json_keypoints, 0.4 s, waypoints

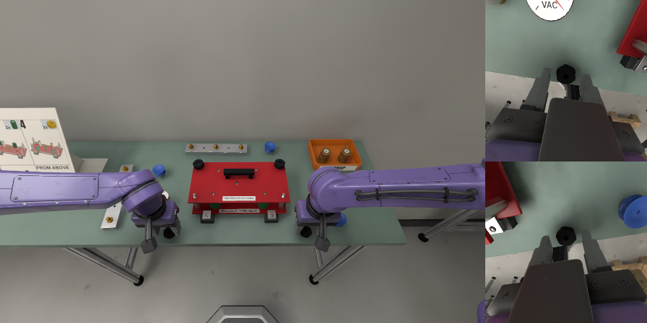R 364 -181 37, 0 0 -100, 1 -100 0, 48. L 361 209 37, 0 0 -100, 1 -100 0, 48. Base. Head 0 52. Camera 126 0 637, 62 0 -78, 0 -100 0
{"right": {"points": [364.7, -180.7, 156.7, 364.3, -146.7, 36.7, 364.6, -214.6, 36.7]}, "left": {"points": [361.4, 209.5, 156.8, 361.5, 175.1, 36.9, 361.1, 242.8, 36.6]}, "base": [0.0, 0.0, 0.000], "head": [0.000, 0.901]}

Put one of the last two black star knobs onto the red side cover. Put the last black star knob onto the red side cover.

{"right": {"points": [364.8, -180.7, 134.4, 364.4, -146.7, 14.4, 364.7, -214.6, 14.4]}, "left": {"points": [361.2, 209.3, 134.4, 361.4, 174.8, 14.6, 360.9, 242.5, 14.2]}, "base": [0.1, 0.0, 0.000], "head": [-0.003, 0.900]}
